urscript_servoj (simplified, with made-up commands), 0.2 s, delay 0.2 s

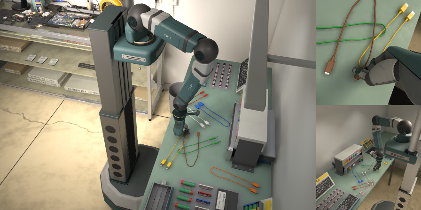R joints 23 89 113 -22 82, 305 -64 17, 16 58 -80, -21 -77 -60, 0, tips 44 46 119, 21 46 121, 5 40 64. Torso joints 965. Base. Camera 460 -1149 1255, -19 70 -69, 96 27 0
servoj([0.3964, 1.5604, 1.9692, -0.3894, 1.4388])
rq_move(255)
set_thumb([0.044, 0.046, 0.119])
set_index([0.021, 0.046, 0.121])
set_middle([0.005, 0.040, 0.064])
set_torso([0.965])
set_base([0.000, 0.000, 0.0000])

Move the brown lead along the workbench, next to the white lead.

servoj([0.1383, 1.5741, 1.9875, -0.4220, 1.9139])
set_thumb([0.037, 0.051, 0.118])
set_middle([0.005, 0.040, 0.065])
